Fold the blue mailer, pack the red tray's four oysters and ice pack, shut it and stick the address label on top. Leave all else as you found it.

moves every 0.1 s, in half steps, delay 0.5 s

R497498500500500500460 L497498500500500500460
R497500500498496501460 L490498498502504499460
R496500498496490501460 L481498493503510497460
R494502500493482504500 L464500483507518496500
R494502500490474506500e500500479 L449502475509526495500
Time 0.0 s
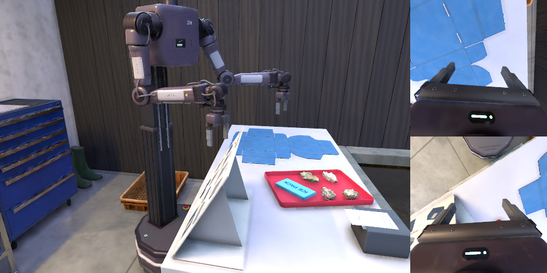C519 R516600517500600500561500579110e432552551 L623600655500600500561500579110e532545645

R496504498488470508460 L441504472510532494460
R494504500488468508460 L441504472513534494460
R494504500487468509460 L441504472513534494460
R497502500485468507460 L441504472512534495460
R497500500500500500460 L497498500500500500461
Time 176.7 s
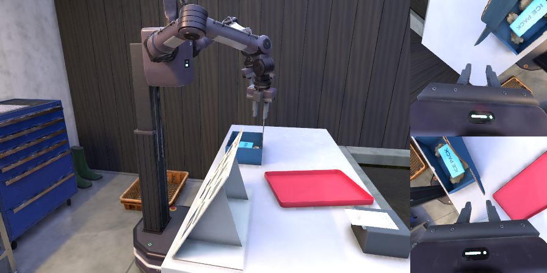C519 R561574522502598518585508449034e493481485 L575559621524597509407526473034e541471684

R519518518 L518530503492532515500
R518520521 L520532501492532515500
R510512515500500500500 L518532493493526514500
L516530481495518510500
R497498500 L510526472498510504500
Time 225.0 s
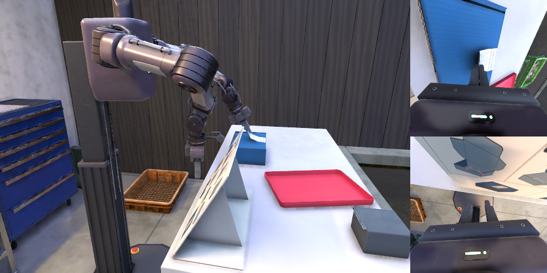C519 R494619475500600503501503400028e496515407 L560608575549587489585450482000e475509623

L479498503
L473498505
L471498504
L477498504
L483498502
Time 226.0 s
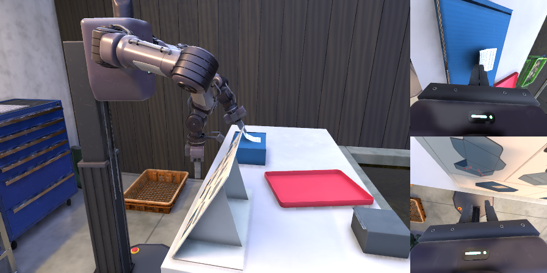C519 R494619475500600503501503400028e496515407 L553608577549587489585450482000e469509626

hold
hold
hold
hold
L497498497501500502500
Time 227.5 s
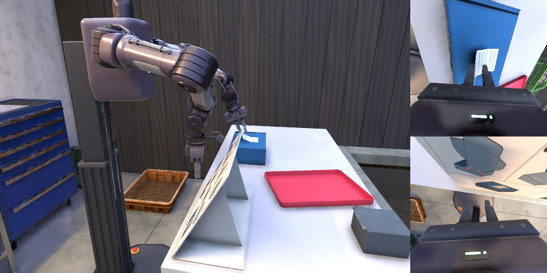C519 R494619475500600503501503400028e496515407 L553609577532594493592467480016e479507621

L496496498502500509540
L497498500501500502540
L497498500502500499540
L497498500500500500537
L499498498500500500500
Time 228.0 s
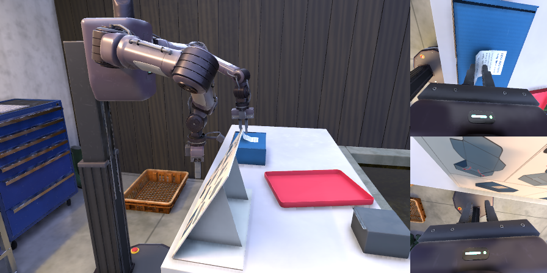C519 R495619475500600503501503400028e496515407 L553609577505600499598495479016e491506610

hold
hold
hold
hold
R499498498500500500532 L502500499500500500460
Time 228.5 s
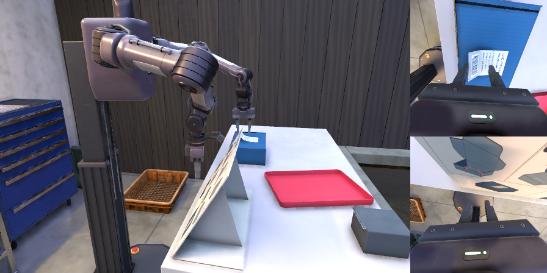C519 R494619475500600503501503400028e496515407 L552609577502600499598497479056e492506609

L506502498500498500460
R499500498 L512504495500498500460
L516506491
L516508491500498500460
L513508494502498499470
L506512498
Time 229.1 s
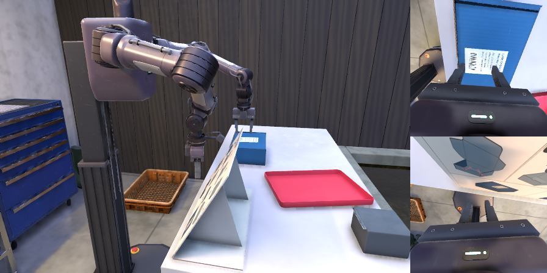C519 R495619475500600503501503400028e496515407 L553609577502600499598497479062e493507608

L500518500
L497524500
L496524498
L496518498
L499510498500500500538
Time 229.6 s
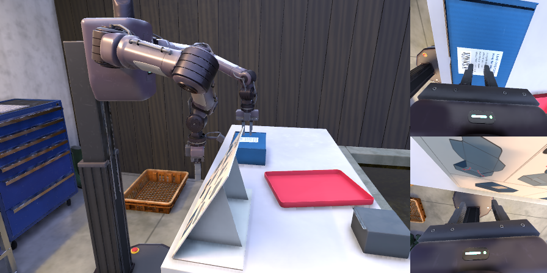C519 R495619475500600503501503400060e496515407 L557612575503600500598497481022e496509604

L499496498
L497490500
L499488498
hold
hold
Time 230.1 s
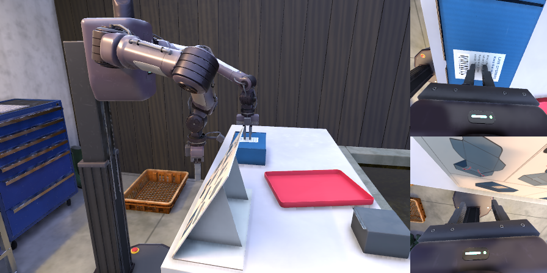C519 R495619475500600503501503400060e496515407 L557617575503600500598497481016e496511603

L497500500
L497508500
L497514500500500500538
L497510500
hold
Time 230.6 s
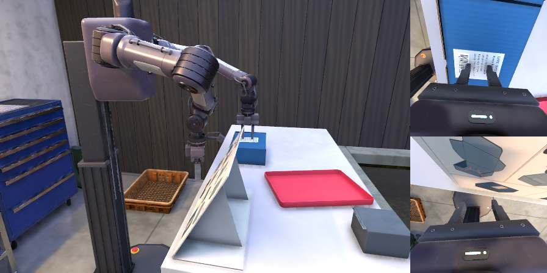C519 R495619475499600503501503400060e496515407 L557616575502600500598498480051e496511603

hold
L494504500500500500500
L494492500
L493474501
L486446502e493470517
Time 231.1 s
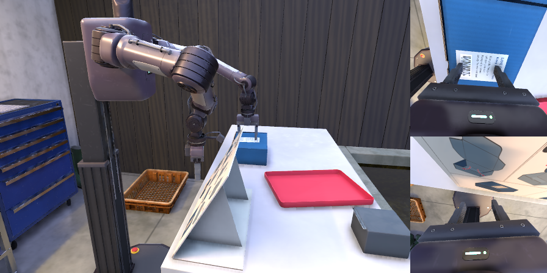C519 R494619475500600503501503400060e496515407 L558617575503600499598497481088e497512602

L471428504e481458530
L443430507
L420440514
L408446519
L409450518
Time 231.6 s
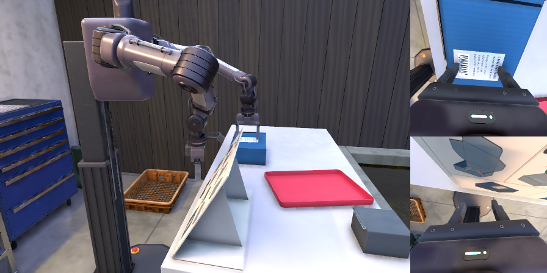C519 R495619475499600503501503400060e496515407 L557614576503600499598497481092e495508605

L428462512
L453474507
L477486501
hold
hold
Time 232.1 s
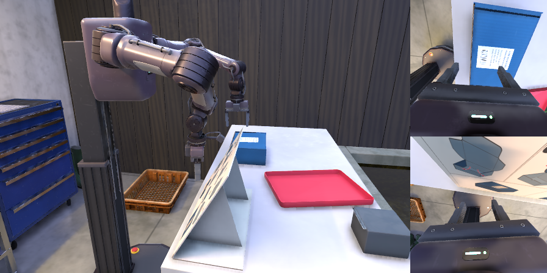C519 R494619475500600503501503400060e496515407 L539597579503600500598497481092e478501621

hold
hold
L496498498
R496498498 L496498498
L496498498
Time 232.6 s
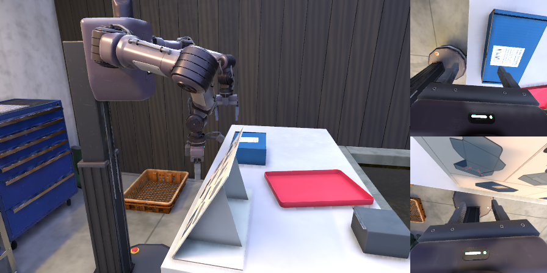C519 R495619475499600503501503400060e496515407 L531592581503600499598497481092e474500624

hold
hold
hold
hold
hold
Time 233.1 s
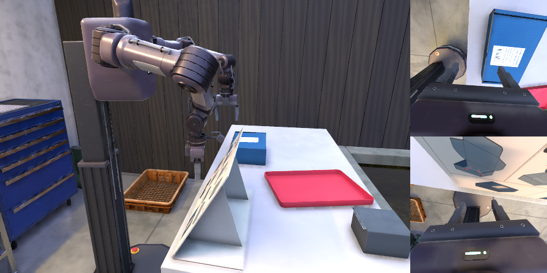C519 R494619475500600503501503400060e496515407 L530592581503600499598497481092e473500624

hold
hold
hold
hold
hold
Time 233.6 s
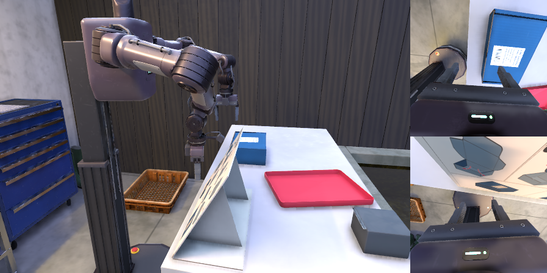C519 R494619475500600503501503400060e496515407 L530592581503600499598497481092e473500624

hold
hold
hold
hold
hold
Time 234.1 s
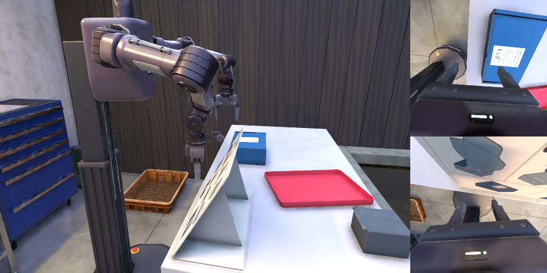C519 R494619475500600503501503400060e496515407 L530592581503600499598497481092e473500624

done
